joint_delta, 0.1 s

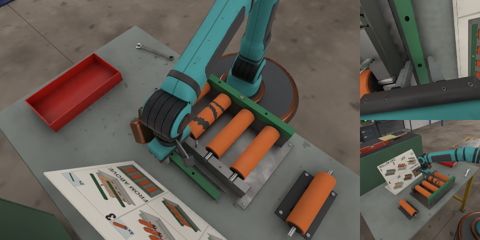R joints -23 8 99 0 72 101, 675 266 20, 0 0 -100, 98 22 0, 36. Camera 784 497 650, -27 -43 -86, -83 55 -2

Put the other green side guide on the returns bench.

R501495479500525499500
